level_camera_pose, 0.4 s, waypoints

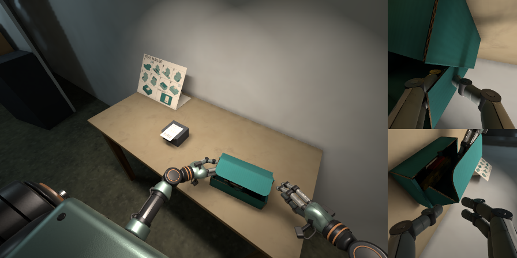R 316 563 243, -35 40 84, -39 -88 26, 30, tips 0 -24 145, 12 23 147, -12 22 147. L 111 645 414, 85 26 46, -51 18 84, 0, tips 0 7 145, 12 -8 147, -12 -9 147. Base. Camera 750, 0 71 70, 100 0 0
R579641311465540584461412526030t500500500i500500500m500500500 L528661353585526546449518584000t500500500i500500500m500500500 B500500500

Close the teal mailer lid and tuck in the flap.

R576634320457549576512419558030m500500499 L528662354585526546449518584000t500489496i500517491m500514494
